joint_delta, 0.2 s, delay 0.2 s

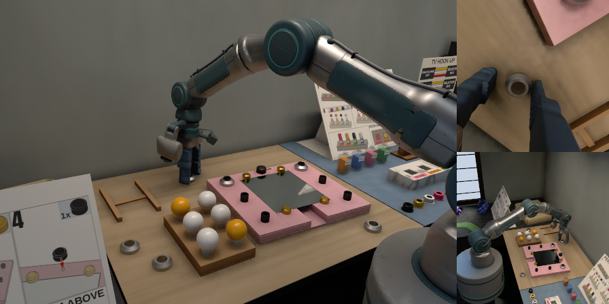R joints -20 63 59 6 60 -28, 693 266 13, -7 8 -99, -70 70 10, 57. Torso joints 114. Base. Camera -226 569 514, 83 -40 -39, -42 -91 4

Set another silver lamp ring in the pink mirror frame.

R499501498498501502458 B500500500
